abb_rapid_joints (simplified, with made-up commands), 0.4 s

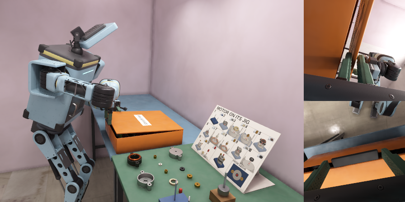R joints 103 25 -97 131 82 -88 80, 287 -67 148, -5 -3 -100, -45 89 0, 110. L joints -12 22 1 126 108 -51 -172, 308 139 127, 46 -89 0, 7 4 100, 13. Torso joints 462. Base. Camera 660 -1285 642, -8 96 -28, 99 10 5
T_ROB_R: MoveAbsJ [102.7,24.6,-96.8,130.7,82.1,-87.6,79.6], v10, fine, tool0;
T_ROB_R: g_MoveTo 110.0;
T_ROB_L: MoveAbsJ [-11.8,22.4,0.8,125.7,107.8,-50.5,-172.4], v10, fine, tool0;
T_ROB_L: g_MoveTo 13.4;
Set_torso [461.7];
Set_base [0.0,0.0,0.0];

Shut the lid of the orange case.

T_ROB_R: MoveAbsJ [101.6,24.6,-97.8,130.2,80.3,-87.0,79.3], v30, fine, tool0;
T_ROB_L: MoveAbsJ [-11.9,22.4,0.9,125.7,108.0,-50.6,-172.5], v10, fine, tool0;
T_ROB_L: g_MoveTo 12.9;
